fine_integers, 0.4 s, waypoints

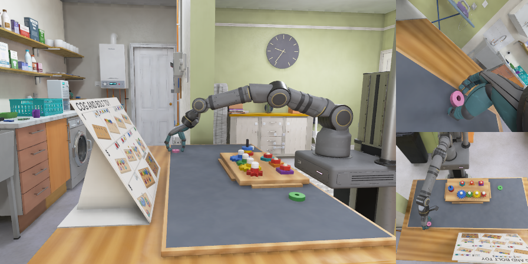R 709 -106 27, 0 0 -100, 96 -27 0, 44, tips 13 11 104, 17 68 105, 4 67 105. Base. Camera 728 1020 265, -10 -98 -14, -99 10 1
70880,-10554,2670,-25004,-18990,21,4361,1288,1120,10448,1748,6764,10536,373,6716,10507,0,0,0

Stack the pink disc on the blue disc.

70863,-10653,2584,-25005,-18992,19,2864,1295,1793,10452,1745,5918,10540,376,5854,10505,-2,-1,0
